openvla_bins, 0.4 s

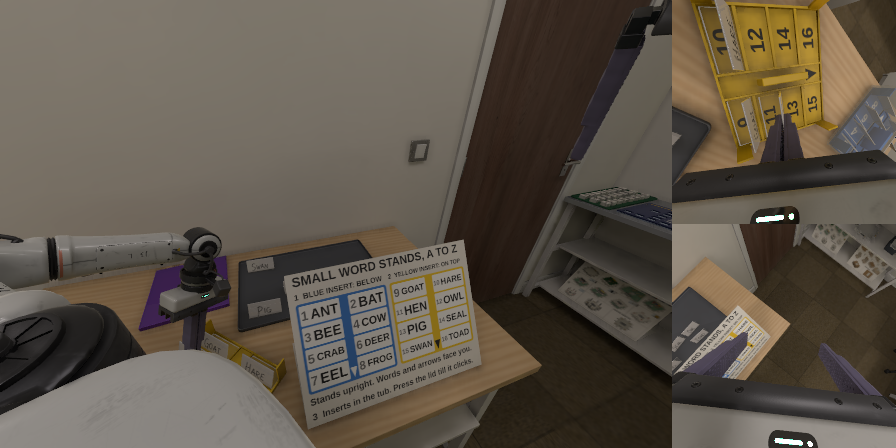R 348 -71 258, 27 64 72, 75 33 -57, 128. L -323 293 556, -17 97 17, -42 8 -91, 2. Base. Camera 588, 0 -87 -50

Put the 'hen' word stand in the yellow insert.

128 128 128 128 128 128 255 128 142 136 129 128 129 48 128 128 128
